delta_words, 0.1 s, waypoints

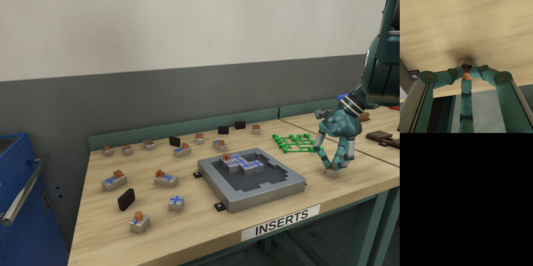R 369 325 569, 0 100 0, 94 0 -35, 10, tips 0 -13 152, 12 7 152, -11 6 152. Base. Camera 366, -2 36 93, 100 5 0

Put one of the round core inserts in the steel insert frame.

R up 10 cw 1 close 10t500513493i482490489m517490489 B500500500
